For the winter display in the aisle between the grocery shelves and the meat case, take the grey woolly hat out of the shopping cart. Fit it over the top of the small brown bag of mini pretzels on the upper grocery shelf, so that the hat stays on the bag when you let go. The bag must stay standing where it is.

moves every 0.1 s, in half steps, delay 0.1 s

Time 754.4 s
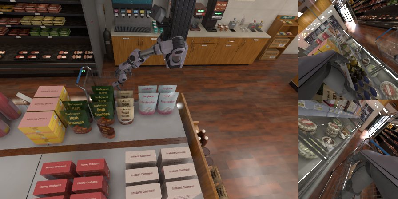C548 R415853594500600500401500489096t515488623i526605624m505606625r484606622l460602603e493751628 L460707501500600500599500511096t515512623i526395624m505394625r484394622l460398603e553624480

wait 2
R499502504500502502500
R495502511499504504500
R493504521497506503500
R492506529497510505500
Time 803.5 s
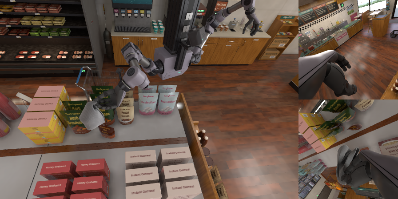C548 R446641368416498446498600499000t521535625i521551626m505548626r489547622l472548609e477633469 L700623543487597479403492523050t515486625i523421626m505420625r486420622l465420609e651632606

hold
hold
hold
hold
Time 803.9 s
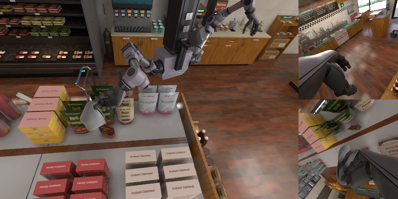C548 R446641368416498446498600499000t521535625i521551626m505548626r489547622l472548609e477633469 L700623543487597479403492523050t515486625i523421626m505420625r486420622l465420609e651632606

hold
hold
hold
hold
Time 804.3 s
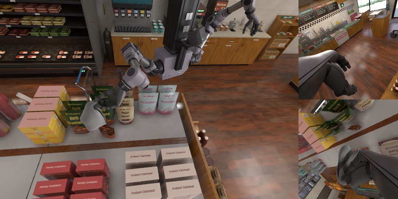C548 R446641368416498446498600499000t521535625i521551626m505548626r489547622l472548609e477633469 L700623543487597479403492523050t515486625i523421626m505420625r486420622l465420609e651632606

hold
hold
hold
hold
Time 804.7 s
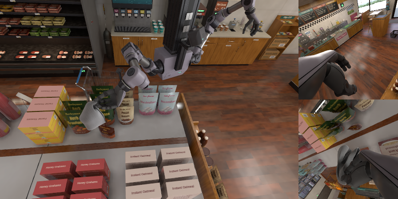C548 R446641368416498446498600499000t521535625i521551626m505548626r489547622l472548609e477633469 L700623543487597479403492523050t515486625i523421626m505420625r486420622l465420609e651632606

hold
R496506499 L508508500498502502500
R492512498500502498500 L520520500497504505500
R485524495503504495500 L536536502494506509500
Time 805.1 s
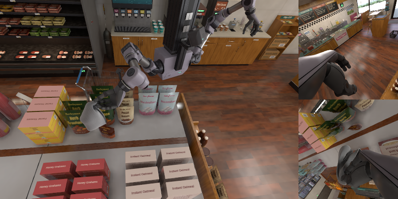C548 R446642368416498446498600499000t521535625i521551626m505548626r489547622l472548609e477633469 L701624543486596478403491524050t515486625i523421626m505420625r486420622l465420609e652632606

R479534493503506495500 L549552500493506513500
R473544492504506493500 L560570497490510516500
R469550491504506491500 L569580495488512518500
R468552489504508491500 L568588488488512518500
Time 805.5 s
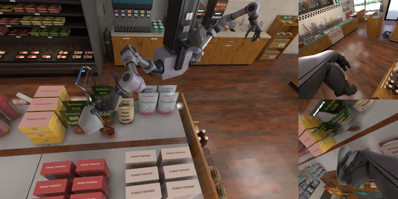C548 R441650366414504450503600502000t521535625i521551626m505548626r489547622l472548609e475636466 L712636542474593473407483531050t515486625i523421626m505420625r486420622l465420609e663641608

R466552488504508491500 L563590481488512518500
R466552488504508491500 L555594473488514518500
R467552491506508491500 L548592468490514516500
R469552491506508491500 L543596460490514516500
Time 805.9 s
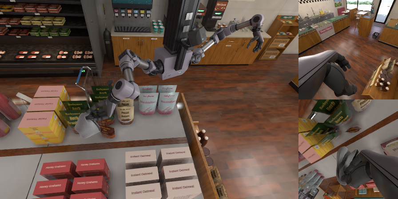C548 R433662364411511455510599505000t521536625i521552626m505548626r489547622l472548609e473641462 L724656538459586468413474542050t515486625i523421626m505420625r486420622l465420609e679659607

R469550491504506493500 L536594457490514516500
R469550493504506493500 L527594451490514516500
R470550498504506493500 L521594443490514516500
R473546500502506492500 L513590439491514514500
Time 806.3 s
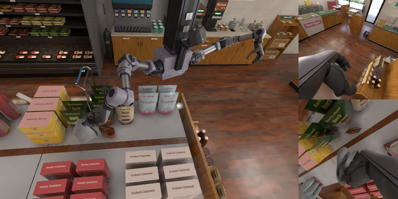C548 R427673363410518461516598507000t521536625i521552626m505548626r489547622l472548609e472647457 L730675528445577467422467553050t515486625i523421626m505420625r486420622l465420609e691678601

R473548502502506492500 L508590436491516514500
R473544502504506493500 L500582433491516514500e529594441
R475546503504506493500 L493580429491514514500e528600430
R473546500504506493500 L483578418489516514500e519590432
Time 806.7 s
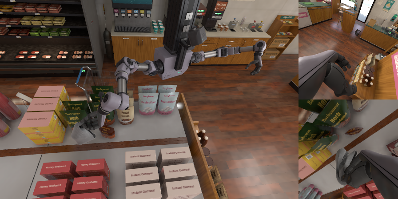C548 R421683363409524465522597509000t521536625i521552626m505548626r489547622l472548609e470651455 L731694514433568469433463564050t515486625i523421626m505420625r486420622l465420609e698695591

R473548502504506491500 L480576424491516512500
R475544501502506492500 L474568421491516512500
R475546503502506492500 L467568417491516512500
R477540503501506494500 L460560420491514512500
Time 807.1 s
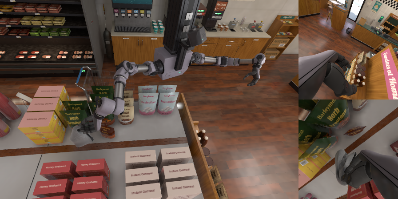C548 R415693364409530470528595509000t521536625i521552626m505548626r489547622l472548609e469656452 L725709497423559474445462574050t515486625i523421626m505420625r486420622l465420609e701713576

R479536502503506495500 L455558416491516512500
R486524499 L450552419491516512500
R492516500501502496500 L444548418489516512500
L440544419490516510500
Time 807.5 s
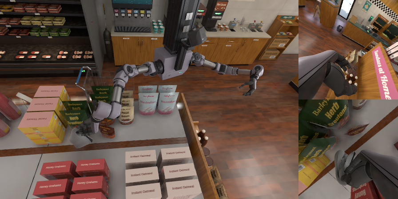C548 R411700364410533474532594510000t521536625i521552626m505548626r489547622l472548609e470660449 L715721480416549480458462583050t515486625i523421626m505420625r486420622l465420609e699726562

L436538420492516508500
L433532422492516508500
L429528423492516510500
L424524426492516510500
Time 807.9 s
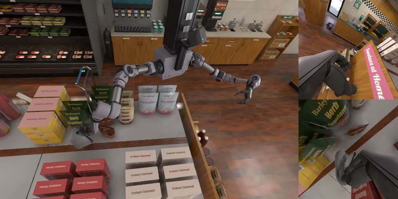C548 R411701364410534474533594509000t521536625i521552626m505548626r489547622l472548609e470660449 L701728463410542488471465589050t515486625i523421626m505420625r486420622l465420609e693737547

L420520427492516508500
L419514431490514508500
L415512432490516508500
L413506438492516508500
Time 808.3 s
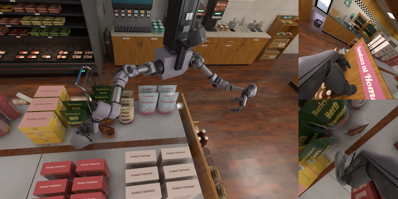C548 R411701364410534474533594509000t521536625i521552626m505548626r489547622l472548609e470660449 L683732448407535496485470594050t515486625i523421626m505420625r486420622l465420609e684744532

L409502437492516508500
L410498443490514508500
L406494445490514508500
L403490448490516506500
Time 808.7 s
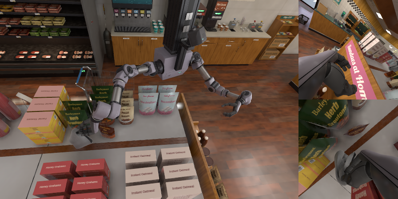C548 R411701364410534474533594509000t521536625i521552626m505548626r489547622l472548609e470660449 L664732436405530505498476597050t515486625i523421626m505420625r486420622l465420609e674748519

L400486452490516506500
L403484458492516507500
L400480460492516507500
L401476464490514506500
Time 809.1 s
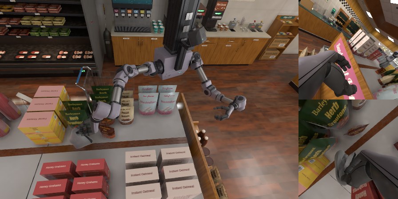C548 R411701365410534474533594509000t521536625i521552626m505548626r489547622l472548609e470660449 L642729426405525515511482598050t515486625i523421626m505420625r486420622l465420609e661749508

L401474468490514506500
L397472473490516506500
L401470476490516506500
L410470482493514505500
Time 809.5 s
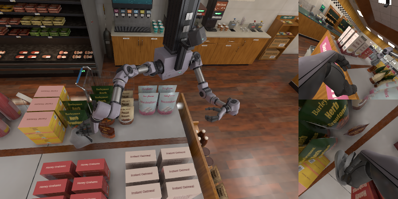C548 R411701364410534474533594509000t521536625i521552626m505548626r489547622l472548609e470660449 L621723420406523525523490597050t515486625i523421626m505420625r486420622l465420609e648749498

L425474486493510505500
L447482490495506503500
L466488495498504502500
L484492499
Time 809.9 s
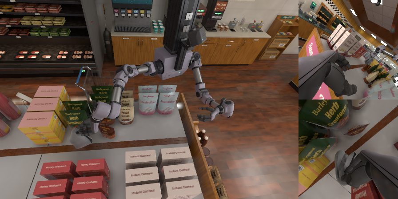C548 R411701364410534474533594509000t521536625i521552626m505548626r489547622l472548609e470660449 L606718418407521530530494595050t515486625i523421626m505420625r486420622l465420609e638747493

hold
hold
hold
hold
hold
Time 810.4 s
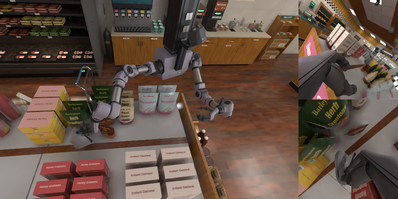C548 R411701365410534474533594509000t521536625i521552626m505548626r489547622l472548609e470660449 L605717418407521531530495595050t515486625i523421626m505420625r486420622l465420609e637746492

hold
R502492498500500502500
R506484499499498504500
R512468501499498506500
R518456500499498506500
